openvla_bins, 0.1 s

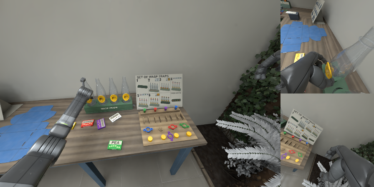R 440 -44 334, 0 81 59, 9 -59 80, 52, tips 15 13 124, 24 80 125, 7 80 125, -10 40 66, -21 39 59. L -415 46 784, 8 18 98, 97 -25 -4, 34, tips 15 -14 124, 15 -81 126, 6 -45 63, -10 -43 56, -22 -41 51. Base. Head 0 36. Camera 645, 0 -81 -59

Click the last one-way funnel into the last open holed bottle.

128 128 128 128 128 128 137 128 128 128 128 128 128 128 128 128 128 128 128 128 128 128 128 129 128 128 128 128 49 128 128 128 128 128 128 128 128 128 128 128 128 128 128 128 128 128 128 128 128
